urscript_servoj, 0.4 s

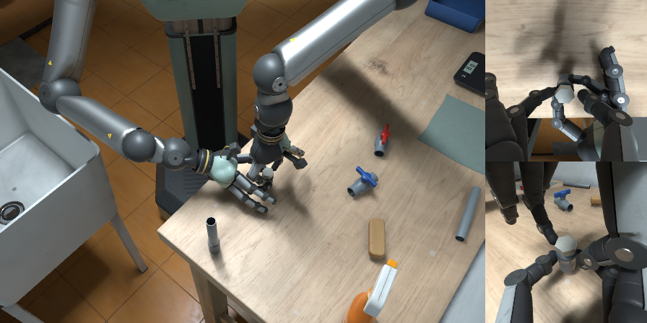R joints 37 24 -56 95 -42 -2 127, 507 140 52, 11 91 -39, 99 -10 4, 21, tips 0 -20 144, 23 78 145, 0 19 146, -23 78 145. L joints 107 28 -118 105 -67 9 -65, 509 142 79, 0 0 -100, 64 -77 0, 35, tips 0 26 145, 23 -98 133, 0 -26 147, -23 -98 133. Torso joints 777. Camera 1068 32 940, -57 5 -82, 9 100 0
servoj([0.6455, 0.4261, -0.9761, 1.6548, -0.7398, -0.0308, 2.2161]) # right
rq_move(212) # right
set_thumb([0.000, -0.020, 0.144]) # right
set_index([0.023, 0.078, 0.145]) # right
set_middle([0.000, 0.019, 0.146]) # right
set_ring([-0.023, 0.078, 0.145]) # right
servoj([1.8690, 0.4973, -2.0537, 1.8407, -1.1765, 0.1624, -1.1353]) # left
rq_move(185) # left
set_thumb([0.000, 0.026, 0.145]) # left
set_index([0.023, -0.098, 0.133]) # left
set_middle([0.000, -0.026, 0.147]) # left
set_ring([-0.023, -0.098, 0.133]) # left
set_torso([0.777])

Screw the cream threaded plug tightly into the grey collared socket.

servoj([0.6450, 0.4261, -0.9766, 1.6533, -0.7390, -0.0301, 2.2145]) # right
rq_move(242) # right
set_thumb([0.000, 0.007, 0.132]) # right
set_middle([0.000, -0.021, 0.122]) # right
servoj([1.8170, 0.5129, -1.9829, 1.8257, -1.2407, 0.1358, -0.2944]) # left
set_thumb([0.000, 0.027, 0.144]) # left
set_index([0.023, -0.102, 0.130]) # left
set_middle([0.000, -0.025, 0.147]) # left
set_ring([-0.023, -0.102, 0.129]) # left
